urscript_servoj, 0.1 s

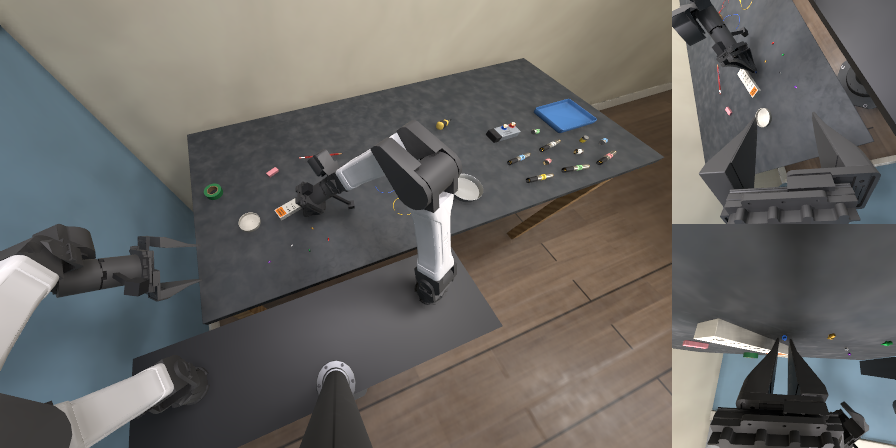R joints 22 28 117 2 55 -41, 433 -70 17, 20 70 -68, -96 28 1, 13. L joints -15 -11 126 64 46 47, 281 213 196, 20 -66 -72, -82 28 -49, 75. Camera 15 -22 688, 45 -16 -88, -34 -94 0
servoj([0.3812, 0.4868, 2.0427, 0.0299, 0.9594, -0.7099]) # right
rq_move(209) # right
servoj([-0.2614, -0.1985, 2.1999, 1.1093, 0.8039, 0.8289]) # left
rq_move(0) # left

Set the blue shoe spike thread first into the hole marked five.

servoj([0.3812, 0.4945, 2.0428, 0.0214, 0.9591, -0.7093]) # right
